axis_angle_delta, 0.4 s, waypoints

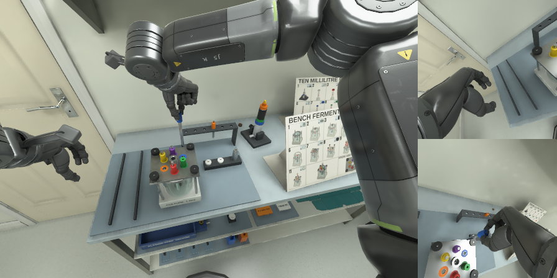R 509 -23 1124, 1 0 -100, 86 -51 1, 6, tips 15 32 124, 16 59 125, 6 45 63, -10 43 56, -22 42 52. L 415 254 1056, 0 0 -100, -100 -8 0, 40, tips 15 -19 124, 24 -74 126, 6 -74 125, -10 -40 66, -21 -39 59. Base. Head -13 41. Camera 89 -16 1405, 71 -16 -68, -22 -98 1

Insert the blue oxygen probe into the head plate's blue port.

right position: -4.2 0.7 -0.4; rotation: -0.02 1.00 -0.09 0.6; gripper: 0.0; thumb: 0.1 1.2 -0.4; index: 0.2 -1.2 -0.4; middle: 0.0 0.0 0.0; ring: 0.0 0.0 0.0; little: 0.0 0.0 -0.1
left position: 0.0 0.0 0.0; gripper: 4.0; thumb: 0.0 0.0 0.0; index: 0.0 0.0 0.0; middle: 0.0 0.0 0.0; ring: 0.0 0.0 0.0; little: 0.0 0.0 0.0
base: 0.0 0.0 0.0
head: 0.1 0.0
